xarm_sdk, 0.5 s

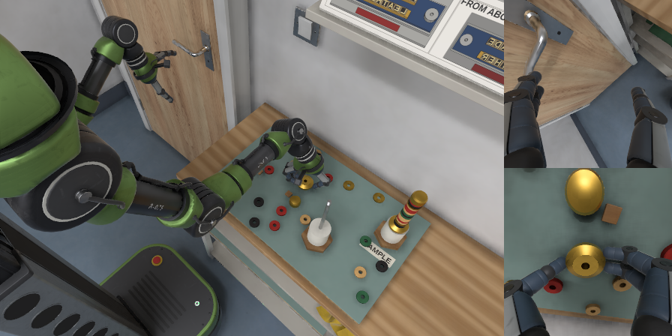R 603 -264 818, -1 1 -100, -34 94 1, 47, tips 0 -37 133, 12 27 131, -12 27 131. L 530 258 997, 64 10 -76, -61 -53 -59, 126, tips 0 75 145, 12 -74 147, -12 -74 147. Base. Camera 80 -552 1775, 39 39 -83, 68 -73 -2
right.set_servo_cartesian([603.2, -264.1, 817.8, 179.2, 0.0, -160.3])
right.set_gripper_position(315)
right.move_thumb(0.0, -36.5, 133.2)
right.move_index(11.5, 27.3, 131.0)
right.move_middle(-11.5, 27.4, 131.0)
left.set_servo_cartesian([529.8, 258.5, 997.3, -142.2, -16.3, -61.3])
left.set_gripper_position(850)
left.move_thumb(0.0, 75.2, 145.4)
left.move_index(11.5, -74.1, 146.5)
left.move_middle(-11.5, -74.1, 146.5)
base.move(0.0, 0.0, 0.0)

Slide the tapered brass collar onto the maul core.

right.set_servo_cartesian([603.2, -264.4, 817.8, 179.2, 0.0, -160.3])
right.set_gripper_position(187)
right.move_thumb(0.0, -14.1, 122.9)
right.move_index(11.5, 13.0, 125.1)
right.move_middle(-11.5, 13.2, 125.1)
left.set_servo_cartesian([529.8, 258.3, 997.4, -142.2, -16.3, -61.3])
base.move(0.1, 0.0, 0.0)
